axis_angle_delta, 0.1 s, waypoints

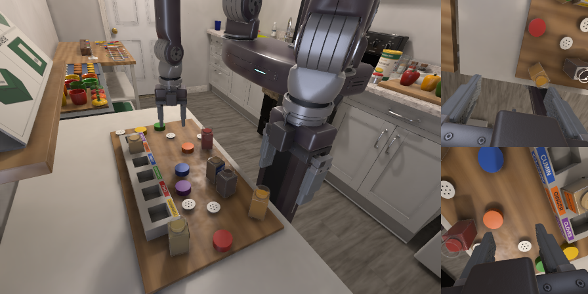R 340 -111 140, 1 0 -100, 96 -28 1, 60. L 266 330 235, 0 0 -100, 0 -100 0, 94. Base. Camera 525 525 495, -43 -71 -57, -88 47 7

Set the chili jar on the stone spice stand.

right position: -12.7 1.3 -1.0; rotation: 0.08 0.16 -0.98 3.1
left rotation: -0.53 -0.38 0.76 0.2
base: 0.1 0.0 0.0
